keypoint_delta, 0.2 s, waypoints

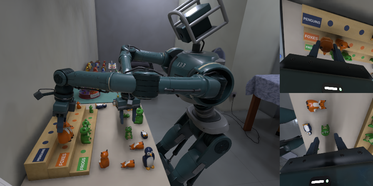R -48 457 753, -1 100 -1, -93 -1 -37, 50. L -306 399 601, -19 98 -3, -17 0 98, 41. Base. Camera 558, 1 38 93, 100 -3 0

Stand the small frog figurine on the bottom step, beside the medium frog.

R503508498505499501504501503 L496508499501500492496500508 B500500500
